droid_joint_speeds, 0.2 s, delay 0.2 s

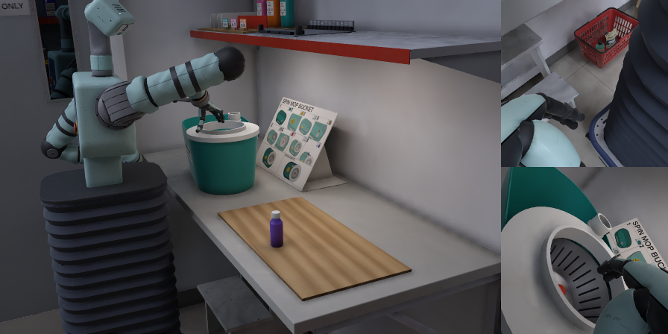R joints 106 44 -87 131 80 -74 101, 346 29 1097, 4 -1 -100, 76 65 3, 81, tips 13 -31 89, 18 110 89, 3 111 91. L joints -42 23 -2 125 72 -88 24, 87 243 770, -54 -35 -77, -84 22 49, 81, tips 13 10 103, 18 -89 104, 3 -90 105. Torso joints 318. Base. Camera -94 -1700 1501, 30 91 -29, 94 -33 -5

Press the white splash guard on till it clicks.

[-0.14, -0.25, 0.02, -0.76, 0.17, 0.25, -0.66, 0.00, 0.000, 0.000, 0.000, 0.000, 0.000, 0.000, 0.000, 0.000, 0.000, -0.01, 0.00, 0.00, 0.01, -0.01, 0.00, -0.01, 0.00, 0.000, 0.000, 0.000, 0.000, 0.000, 0.000, 0.000, 0.000, 0.000, 0.000, 0.000, 0.000, 0.00]
